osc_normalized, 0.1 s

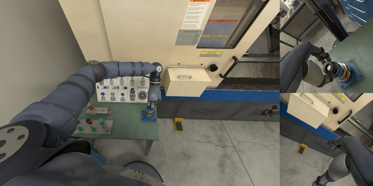R 422 -359 345, 0 0 -100, 98 17 0, 96, tips 15 -12 123, 21 106 124, 4 106 125, -13 107 122, -28 104 102. L 479 102 162, 1 -1 -100, 96 28 1, 29, tips 15 -24 125, 25 -68 126, 6 -68 126, -10 -43 56, -22 -41 51. Base. Head 22 50. Camera 121 29 700, 60 24 -77, 37 -93 0

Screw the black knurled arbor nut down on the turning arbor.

[0.000, 0.000, 0.000, 0.000, 0.000, 0.000, -1.00, 0.000, 0.000, 0.000, 0.000, 0.000, 0.000, 0.000, 0.000, 0.000, 0.000, 0.000, 0.000, 0.000, 0.000, 0.000, 0.000, 0.002, -0.003, 0.002, 0.004, 0.273, 0.30, 0.003, 0.019, 0.001, 0.001, -0.011, 0.000, -0.002, -0.010, 0.001, 0.000, 0.000, 0.000, 0.000, 0.000, 0.000, 0.000, 0.000, 0.000, 0.000, 0.000]
